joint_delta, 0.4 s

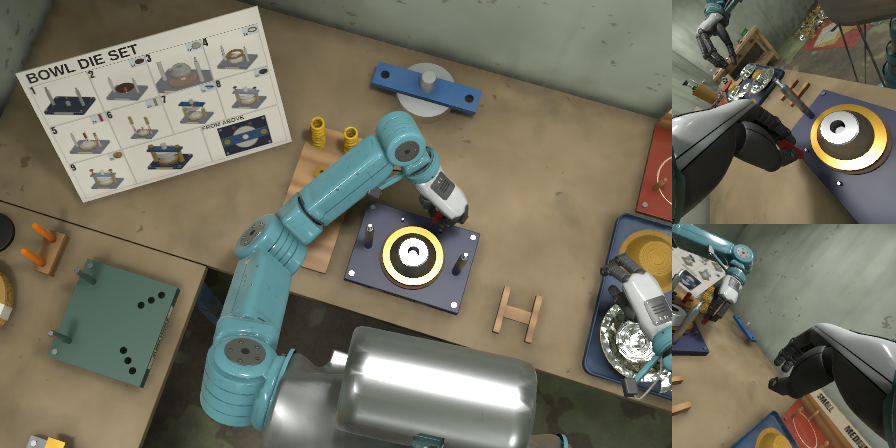R joints 110 99 -123 139 42 -13 34, 411 -257 193, 40 31 -86, 71 48 51, 19, tips 15 30 125, 23 64 125, 6 64 125. L joints 52 13 -37 87 70 -96 -55, 466 41 96, 0 1 -100, 25 97 1, 6, tips 15 -36 124, 24 -57 126, 7 -57 125. Torso joints 294. Base. Camera 18 75 1489, 26 9 -96, 30 -95 -1

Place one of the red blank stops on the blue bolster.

R501500498500498500502501t500500500i500500500m500499500 L491498474493504529492494t501484494i498509497m499507497 B500500500
